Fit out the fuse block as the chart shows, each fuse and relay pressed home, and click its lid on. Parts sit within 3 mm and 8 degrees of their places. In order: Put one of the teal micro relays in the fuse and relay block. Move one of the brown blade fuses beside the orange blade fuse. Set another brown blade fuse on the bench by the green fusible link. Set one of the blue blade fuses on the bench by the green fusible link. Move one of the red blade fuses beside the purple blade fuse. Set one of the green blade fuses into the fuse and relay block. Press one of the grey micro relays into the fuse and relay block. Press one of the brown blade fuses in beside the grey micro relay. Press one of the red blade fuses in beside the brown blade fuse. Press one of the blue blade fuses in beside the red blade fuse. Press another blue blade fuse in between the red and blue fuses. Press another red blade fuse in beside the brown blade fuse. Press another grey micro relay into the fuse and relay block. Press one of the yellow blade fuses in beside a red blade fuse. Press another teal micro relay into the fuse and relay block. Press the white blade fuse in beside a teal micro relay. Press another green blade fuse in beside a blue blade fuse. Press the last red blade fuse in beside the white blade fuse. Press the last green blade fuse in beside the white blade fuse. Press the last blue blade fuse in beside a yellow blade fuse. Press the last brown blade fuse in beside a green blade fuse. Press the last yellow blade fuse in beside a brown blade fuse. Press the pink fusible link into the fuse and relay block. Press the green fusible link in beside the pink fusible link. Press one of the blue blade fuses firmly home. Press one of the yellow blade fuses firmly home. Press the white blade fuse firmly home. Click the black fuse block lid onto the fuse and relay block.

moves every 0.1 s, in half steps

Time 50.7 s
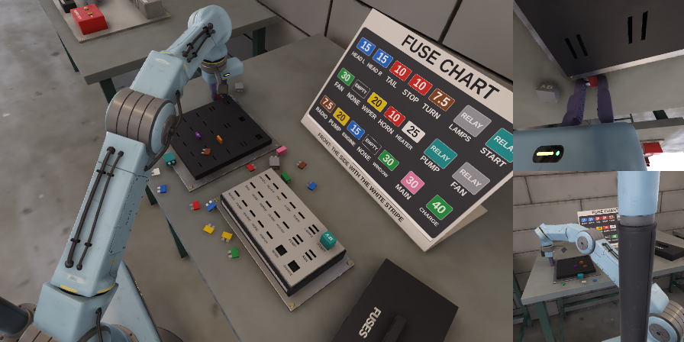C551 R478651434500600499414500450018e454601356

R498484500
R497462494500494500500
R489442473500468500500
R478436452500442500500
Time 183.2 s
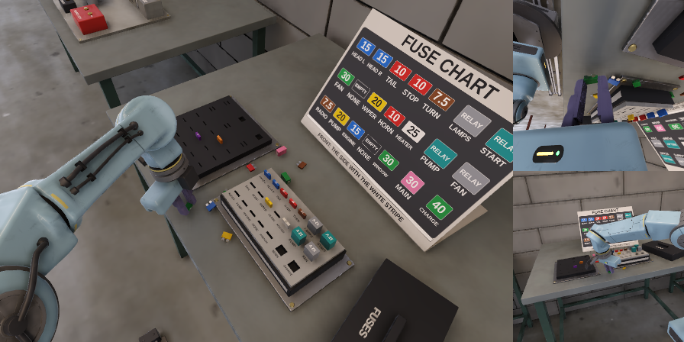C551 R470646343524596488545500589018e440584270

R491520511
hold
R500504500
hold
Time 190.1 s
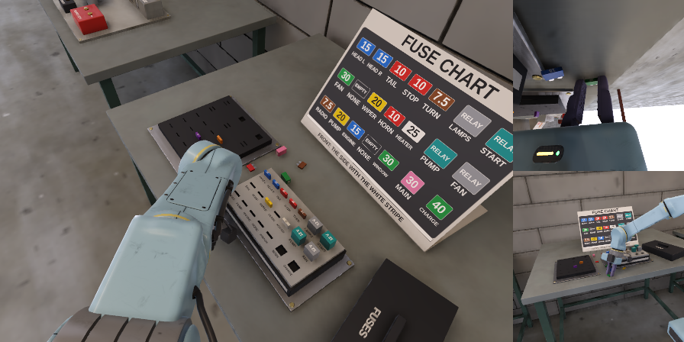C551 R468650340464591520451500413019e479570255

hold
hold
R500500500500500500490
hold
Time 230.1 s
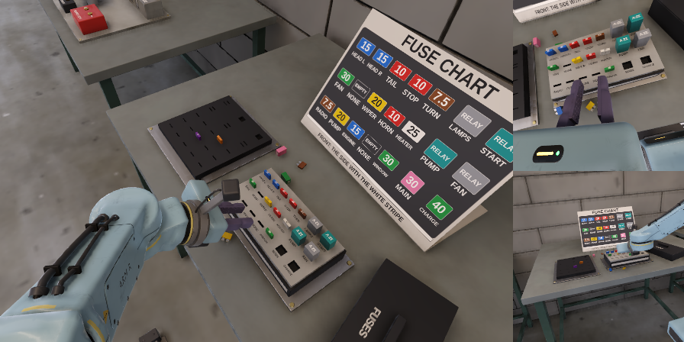C551 R499628323576557531542493410023e468561233

R426504554463512547500
R422512556465498557500
R424520556471486562500
R441534546481480555500
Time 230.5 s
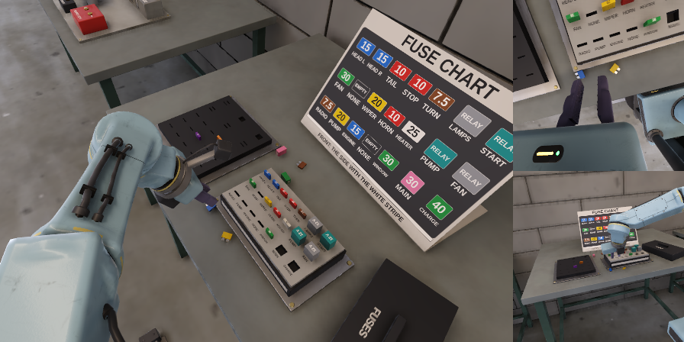C551 R482631335544588516550491414023e469565247

R456544538489480544500
R478538521497488525500
R495524507
R502512500
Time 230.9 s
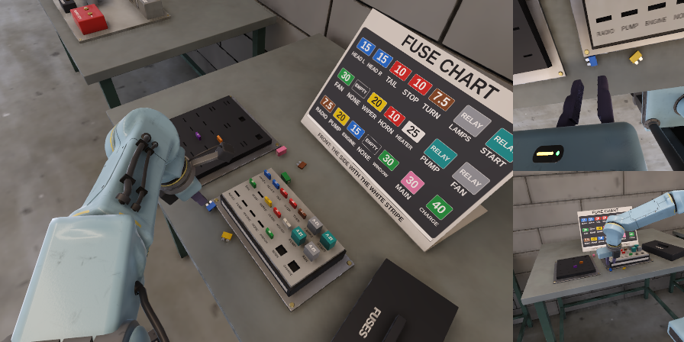C551 R478638339529594516557496418023e472568253

hold
hold
R500500498
hold
R500500500498500500500
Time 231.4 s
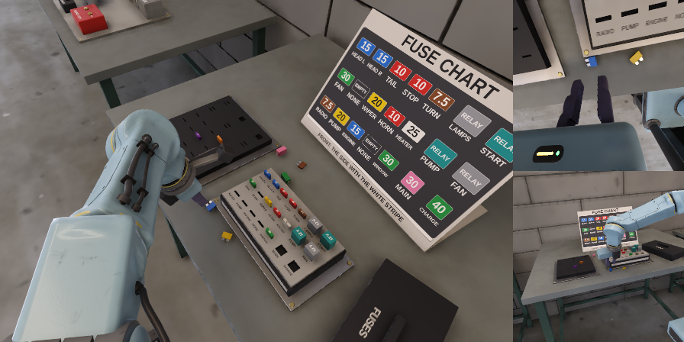C551 R478638339529594516557496418023e472568253

hold
hold
hold
R507518505
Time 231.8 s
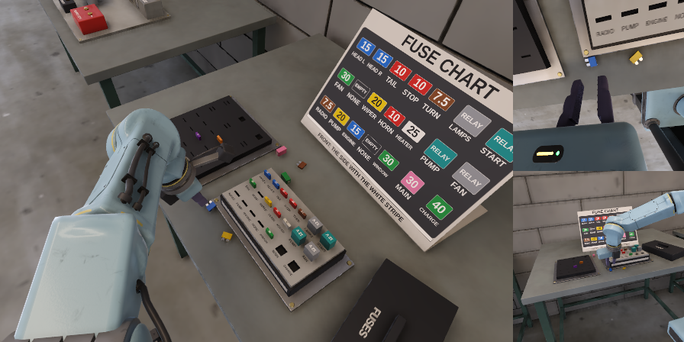C551 R478638339529595515557496418023e472568253

R513536508500498500500
R516544512
R513540510500498500500
R511532507
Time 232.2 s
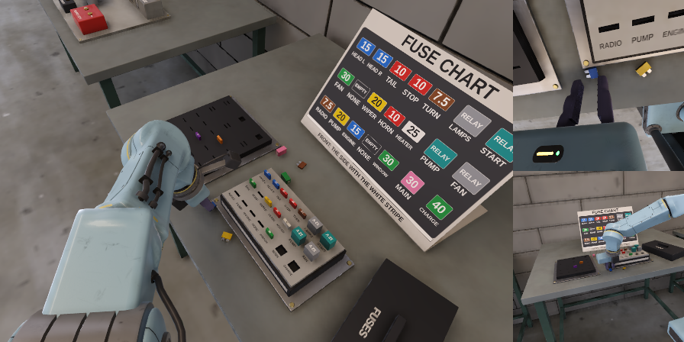C551 R481646341529595515558495418023e474570257

R508522503
R504514501
R502510502
hold
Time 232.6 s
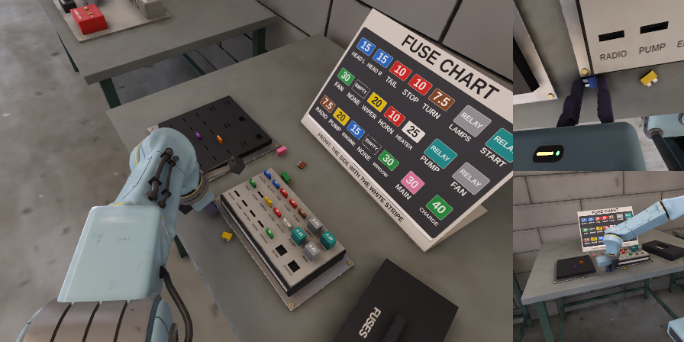C551 R482650342529595515558496419023e475571258

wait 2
R502502502
hold
R500502500500500500503
R500502500500500500503
hold
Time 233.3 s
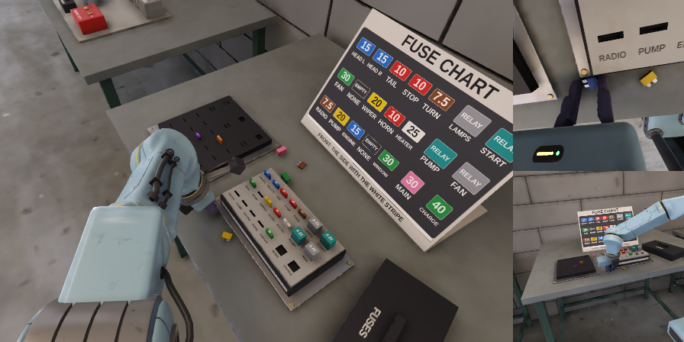C551 R482650342529595516558496419025e475571258

hold
hold
R498502502500500500496
R499502504500500500491
hold
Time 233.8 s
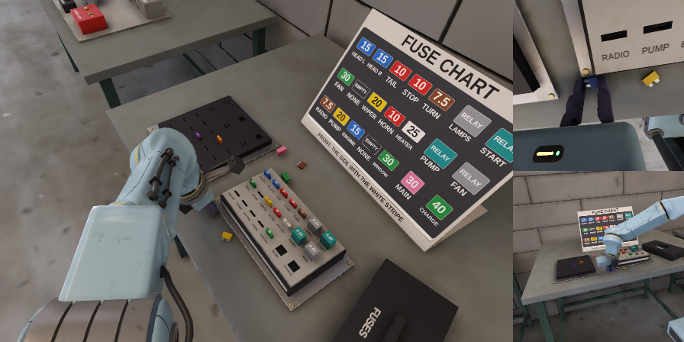C551 R482650342528595516558496419020e475571259

R500502500500500500495
hold
hold
R503484492498504502500
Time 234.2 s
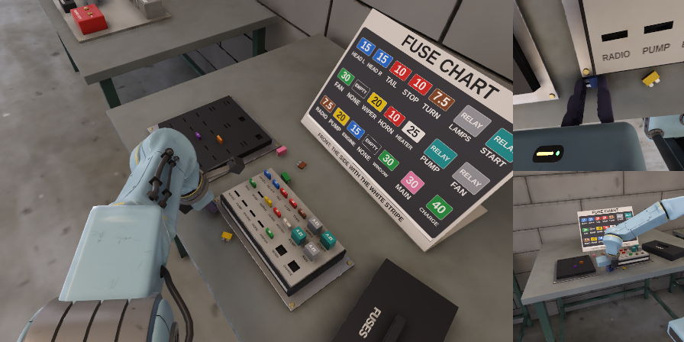C551 R482650342528595516558496419019e475571259

R509468479497512506500
R525468440494530515500
R540482402491546523500
R548492381492552529500
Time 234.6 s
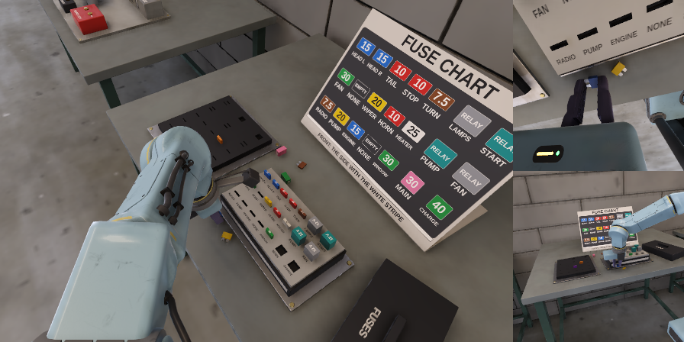C551 R487645330521598507540498408018e477567250

R548502379494554531500
R542512396496546529500
R532518419499536522500
R518520453499520510500
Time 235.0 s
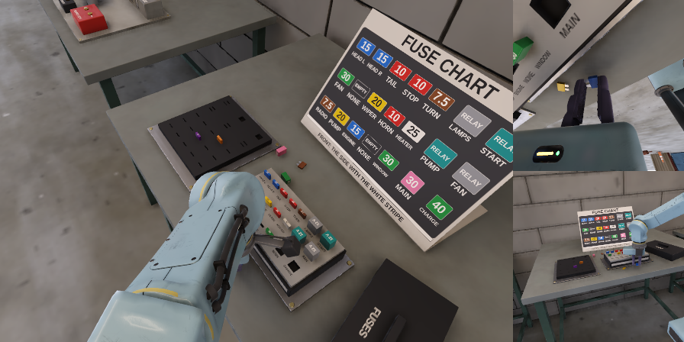C551 R496647308501600501507501400018e479562235

R506518483498506502500
R500512498
hold
R500500500
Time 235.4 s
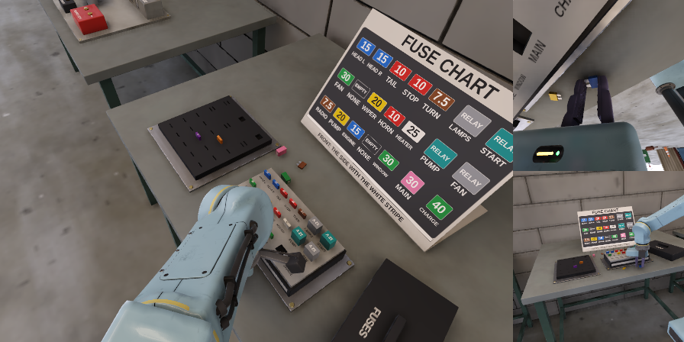C551 R497649305500600500504500400018e480562234

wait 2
R500504500
R500508500
R500508500
R500506500
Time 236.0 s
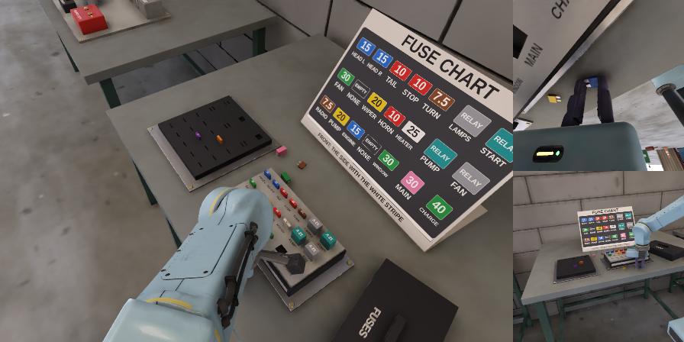C551 R497650305500600500504500400018e480562235

R500506500
R500506500
R500500500
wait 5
R500500498500500500510
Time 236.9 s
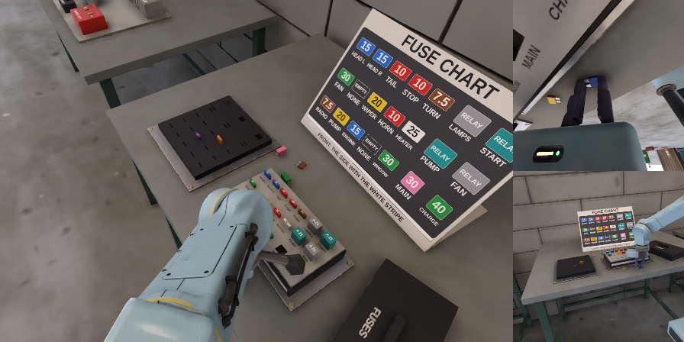C551 R497651305500600500504500400018e480562235

R500500498500500500507
hold
hold
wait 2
R500496500
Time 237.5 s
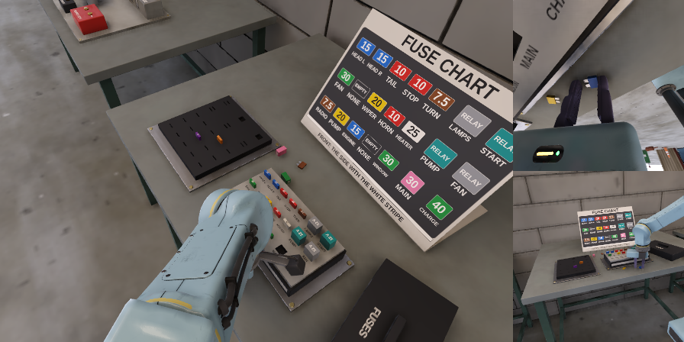C551 R497651305500600500504500400026e480562235

R500492500
R500482498
R500474498500502502500
R500472500504516503500
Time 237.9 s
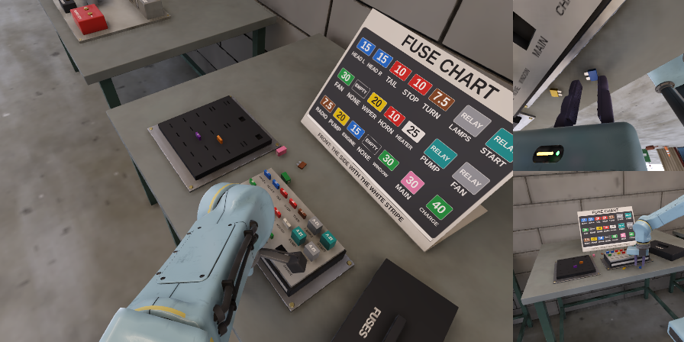C551 R497646305499600501502501400026e479561233

R498480500507534507500
R496484499510554513500
R494488499512568515500
R494490501514574516500
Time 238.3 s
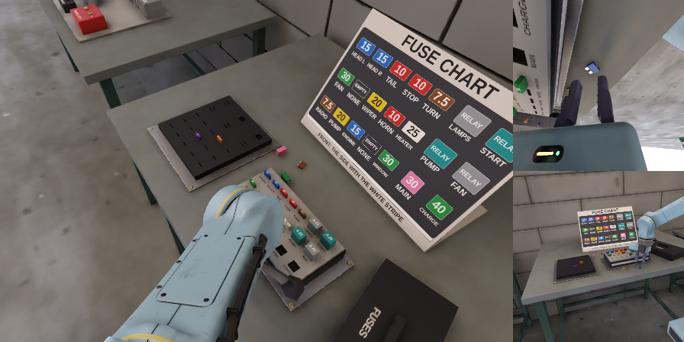C551 R496643305492599511459507409026e478560228

R494492503516574516500
R494496503516572516500
R494496503514574516500
R496498502514574516500
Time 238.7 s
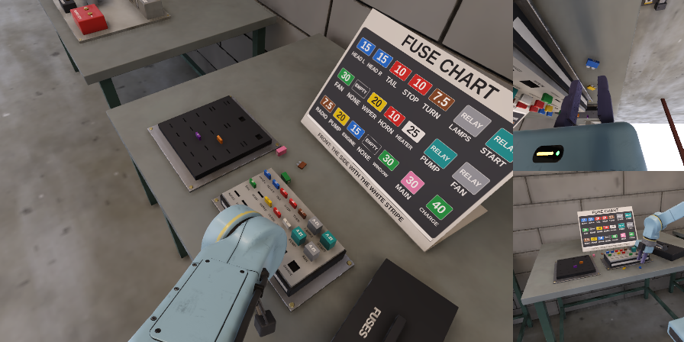C551 R495642306491596527416507447026e475559222

R496498502516574516500
R496498502514568516500
R499500504512562515500
R500508504507538507500
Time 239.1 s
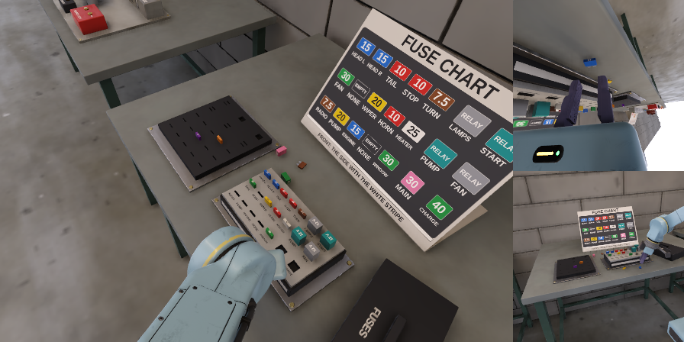C551 R494642306497592540400500493026e473558217

R500512500502514502500
R500508500
hold
R500500500500500500500
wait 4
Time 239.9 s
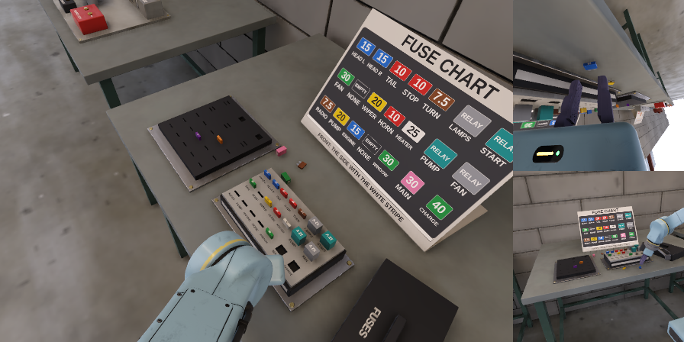C551 R494643306498591540400500496026e473558217

R500514498502504500500
R500528498
R500528500502502502500
R500520500
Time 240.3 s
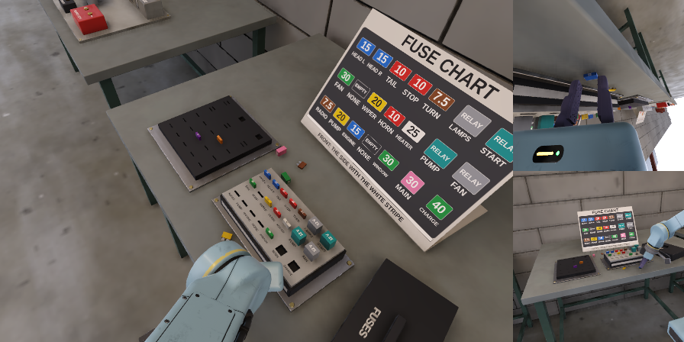C551 R494648306498591542400499498026e473558219

R500514500
R500510500500500500493
R502504500
hold
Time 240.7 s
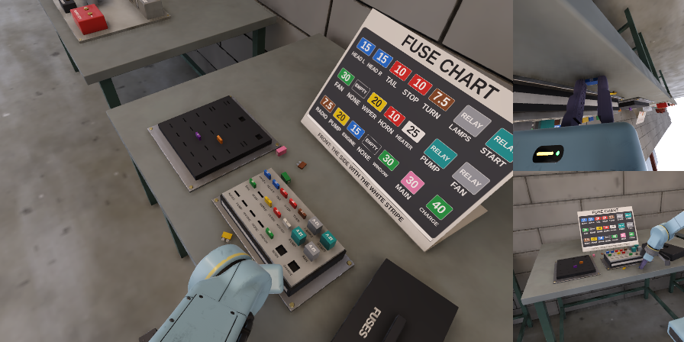C551 R495650306498591542400499498019e474558220

R502500500
R502500500500500500491
R502500500500500500491
R500500500500500500491
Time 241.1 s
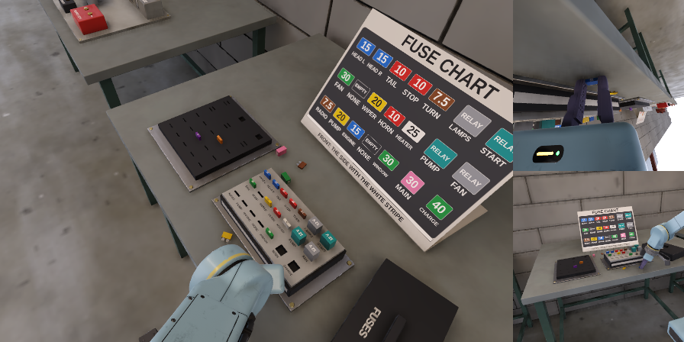C551 R495650306498591542400499498018e474558220

R500500500
hold
hold
R500480500
R500460502498498498500
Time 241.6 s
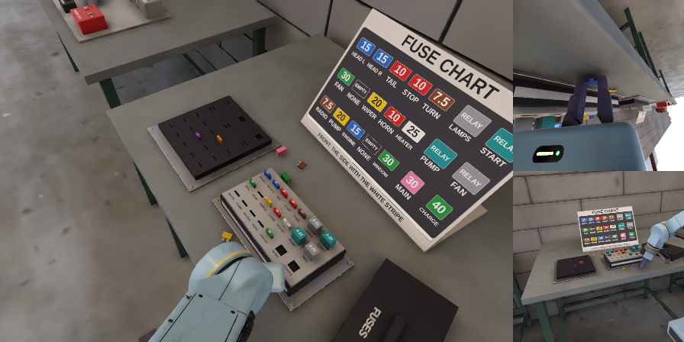C551 R495647306498591542400499497018e474558219

R500450504488482498500
R503452510473466497500
R506458513465454494500
R504466518463448491500
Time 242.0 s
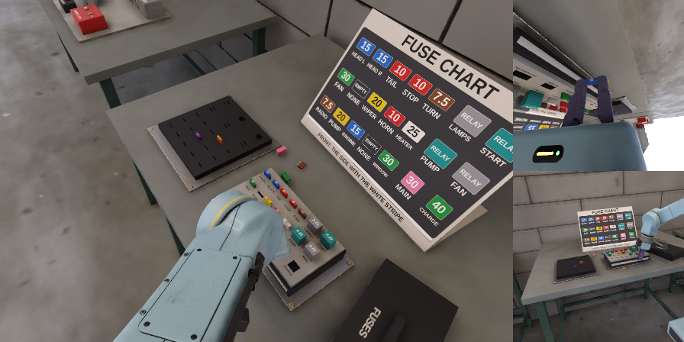C551 R496637308493597522404500471018e475559222

R504474520462444485500
R506480519461442479500
R509484521463442474500
R509486523464440472500
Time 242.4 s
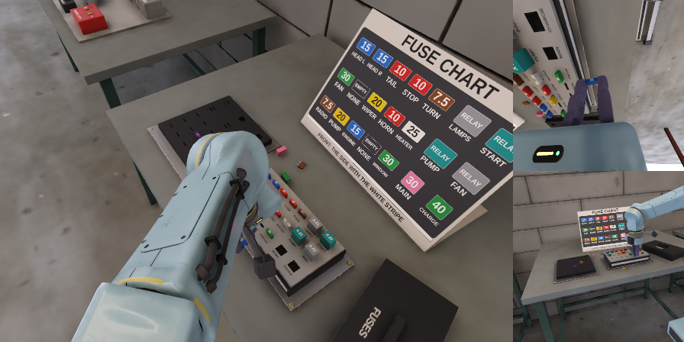C551 R497633312504600496423501437018e479562236

R507488523468440468500
R507490523473442463500
R509492523479442460500
R511494525483440458500
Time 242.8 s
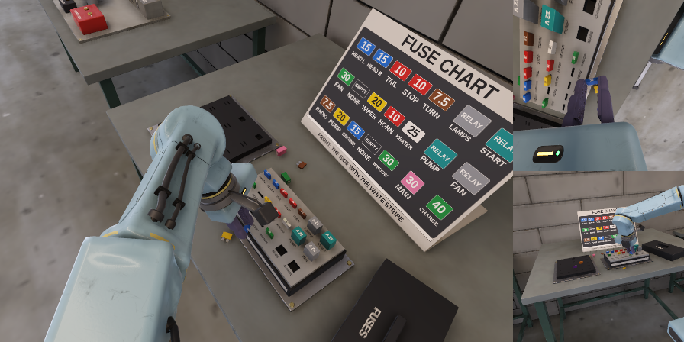C551 R499630318540590484464500407018e478565246

R511494525489440457500
R509496527493440457500
R509498527498440454500
R509500527504440453500
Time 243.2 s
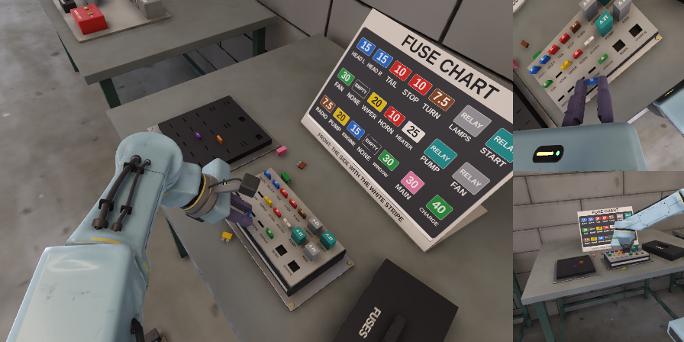C551 R501630323568573502503500400018e473565245

R509502527511440456500
R509506527513442458500
R509510525514450464500
R507516521515460472500
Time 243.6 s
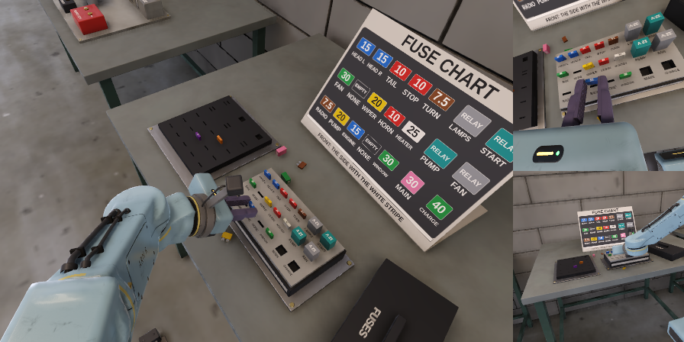C551 R503631329579548539544500410018e472563240

R503520512510476485500
R500520504503490496500
hold
hold
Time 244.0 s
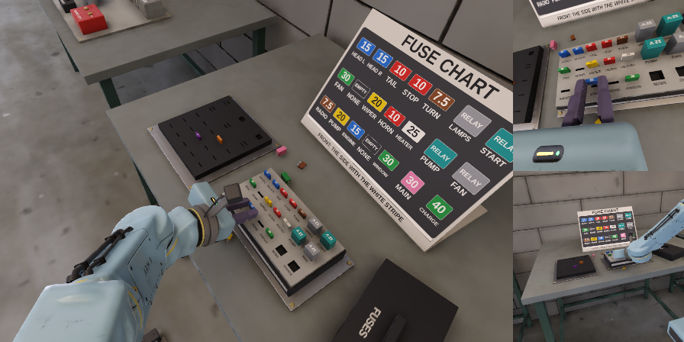C551 R503634331577541549554500416018e472563241

hold
R500502500
hold
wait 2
R500502500
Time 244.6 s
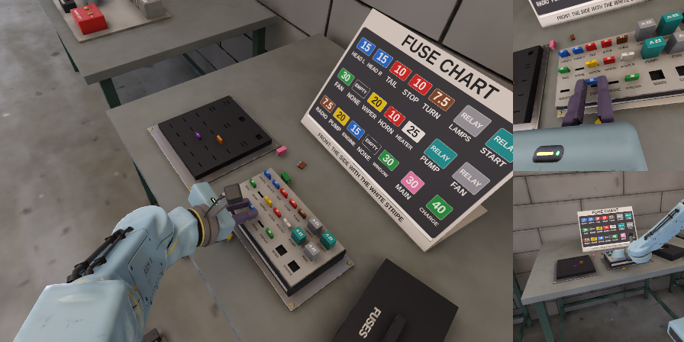C551 R503634331577541549554500416018e472563241

R502506500500498500500
R502510500
R500510500
R500510500
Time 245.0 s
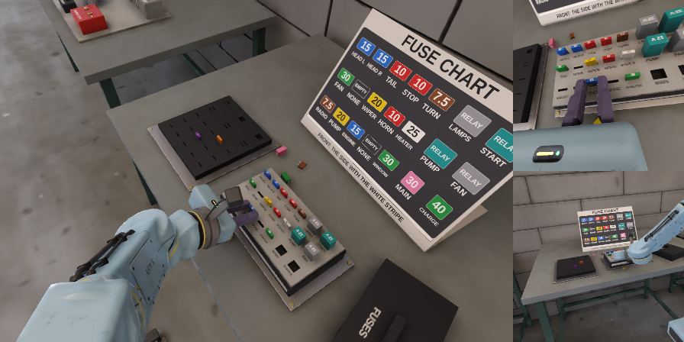C551 R504636331576541550555501416018e472564242

R500514500
R502518500
R502520502498500502500
R502518502
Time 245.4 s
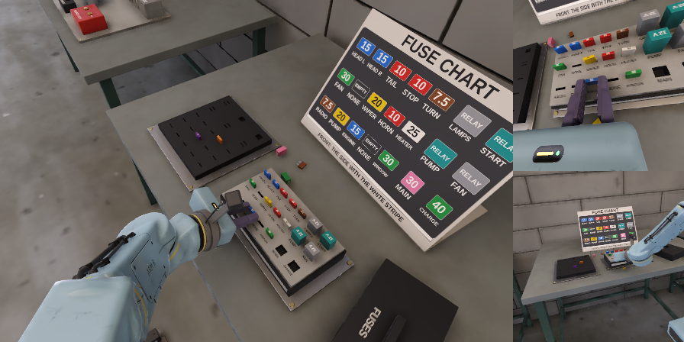C551 R504638331577540551555501416018e472564243

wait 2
R502508500498500502500
R502504498500500500510
R502502498500500500505
R502498498
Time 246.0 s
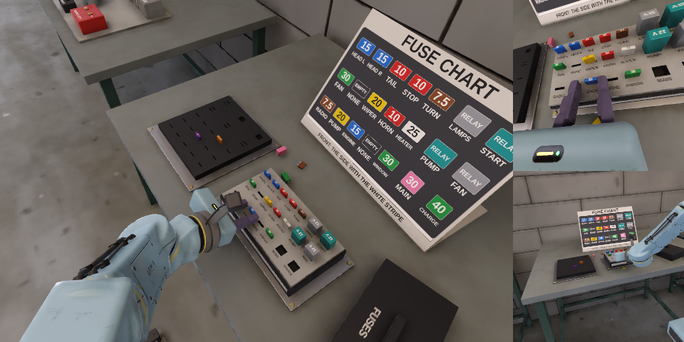C551 R504638330577539551555502416024e472564243

hold
hold
hold
R494494497
R489486493
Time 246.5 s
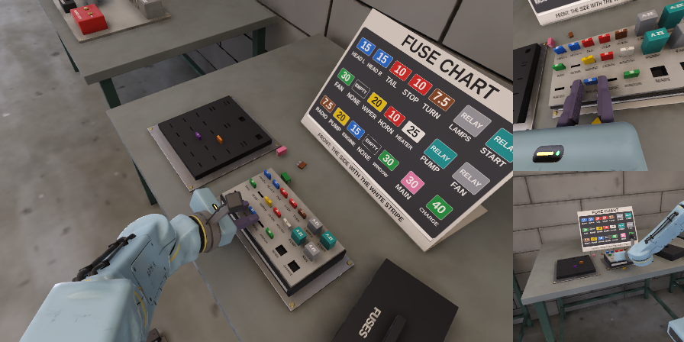C551 R503637330576540551555502416023e472564242

R487472492
R489464491498502502500
R494470499497506506500
R503480510493512511500
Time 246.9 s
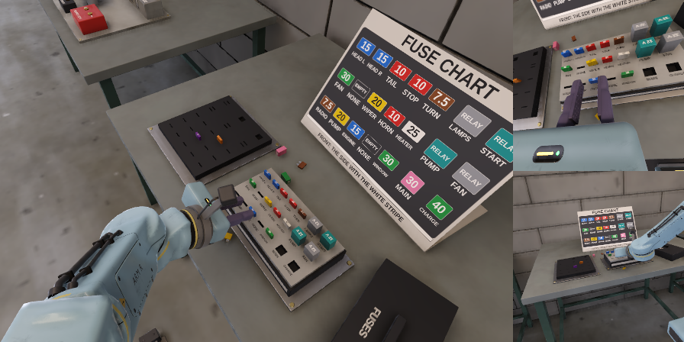C551 R501631329577542549553502415023e471562238

R517488520487522524500
R524492529482532534500
R529494537481538543500
R529498541482540549500
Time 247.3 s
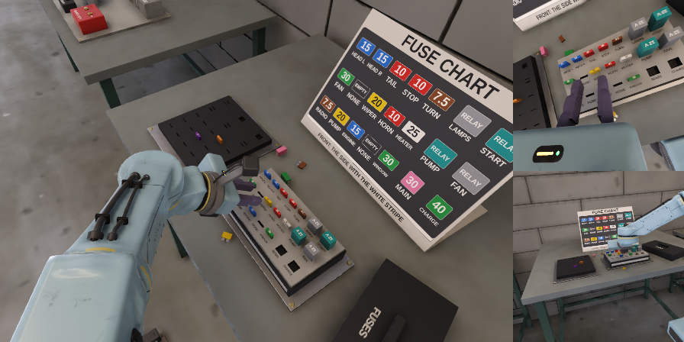C551 R506628335572564526532502405023e474565246

R531498542486540552500
R532500546490540552500
R534502544496540549500
R534504546500540550500
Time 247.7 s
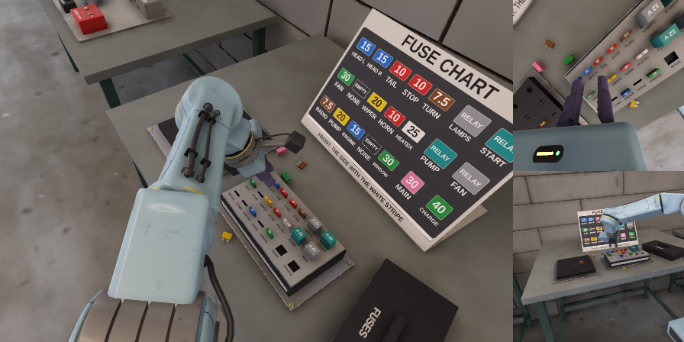C551 R512628345546589501501501400023e483575263

R536506548504542552500
R536508550508542551500
R536510550512544551500
R539514554517546552500
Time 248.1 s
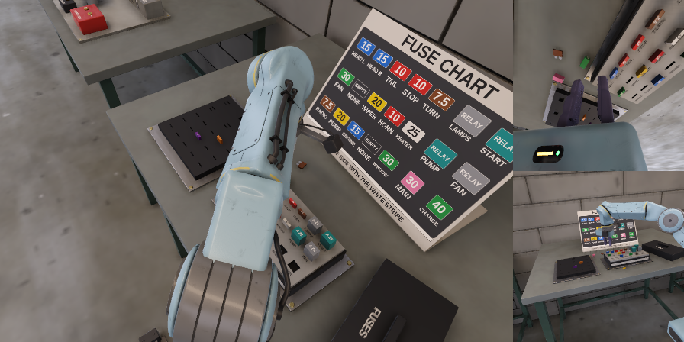C551 R520630355508600498469500405023e496590278

R543524555523548554500
R543530555528548551500
R536538548527540541500
R527550541522530528500
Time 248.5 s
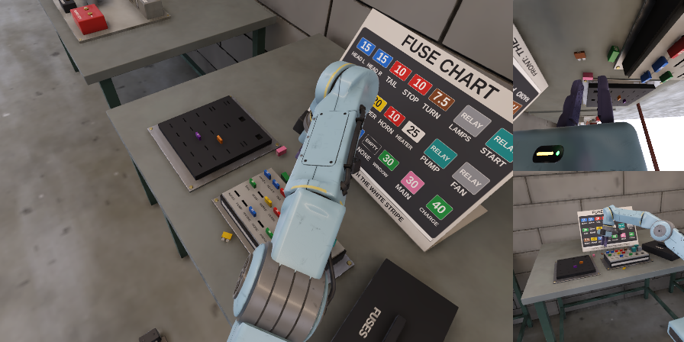C551 R529637367474595519440499420023e511605283

R515546526512518515500
R505530509
R500514502502502500500
R500504500
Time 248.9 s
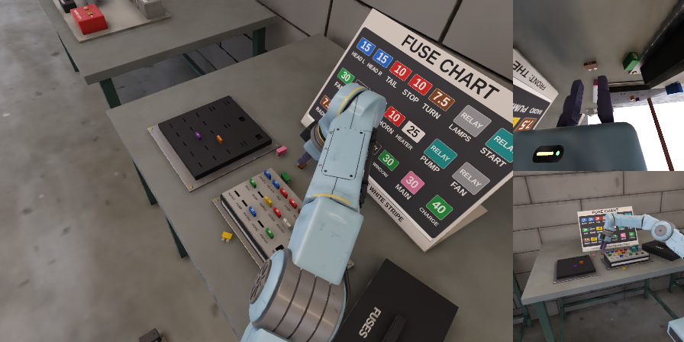C551 R531644370469591526433499425023e515606282

hold
hold
hold
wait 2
R500514500500502500500
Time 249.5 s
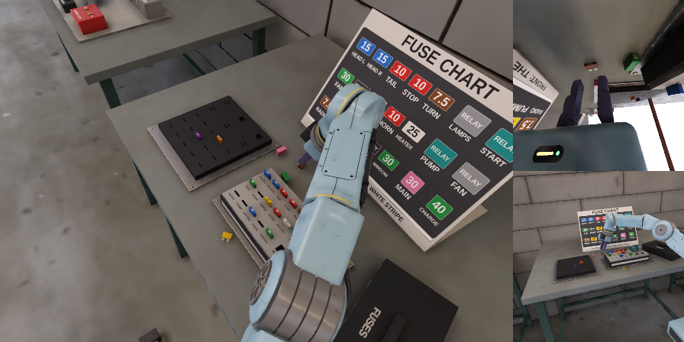C551 R531644370470591527433499426023e515605281

R498528498
R498528498500502500500
R500518500
R500514500
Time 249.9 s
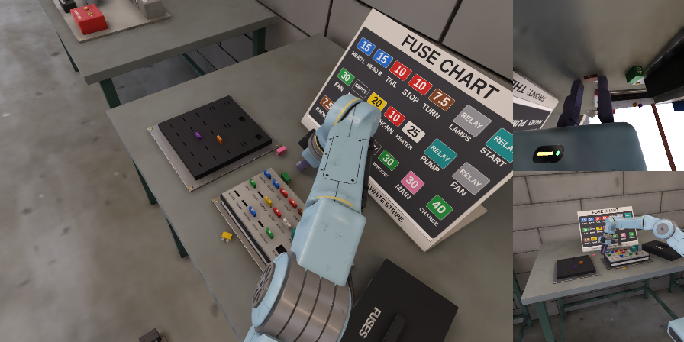C551 R530650370470591527432500426023e516604280

R500510500500500500495
R500504502
hold
hold
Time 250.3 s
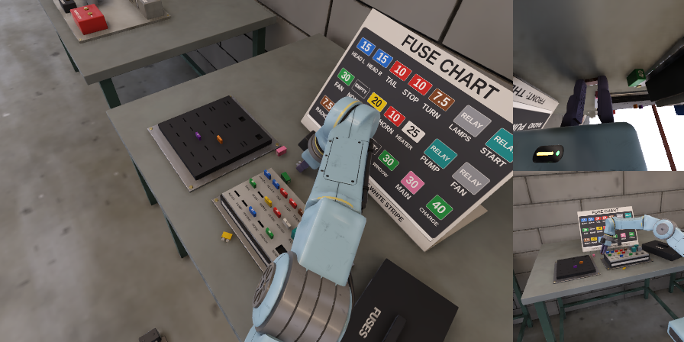C551 R530650370470591527432500426019e516604280

R500500500500500500491
R500500502500500500491
R500500502500500500491
hold
